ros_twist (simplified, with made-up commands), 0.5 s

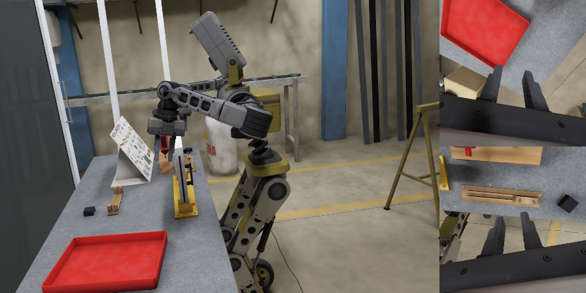R 272 -424 936, 5 3 -100, 31 -95 -1, 25. L 364 403 1063, 21 13 -97, -96 -16 -23, 32. Base. Camera 314 1518 1436, -11 -95 -31, -99 14 -8

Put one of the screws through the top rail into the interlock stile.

right_twist: {linear: {x: -0.012, y: -0.097, z: -0.183}, angular: {x: -0.03, y: 0.08, z: -0.51}}
right_gripper: {position: 0.025}
left_twist: {linear: {x: 0.000, y: 0.000, z: 0.000}, angular: {x: 0.00, y: 0.00, z: 0.00}}
left_gripper: {position: 0.032}
cmd_vel: {linear: {x: 0.000, y: 0.000}, angular: {z: 0.000}}
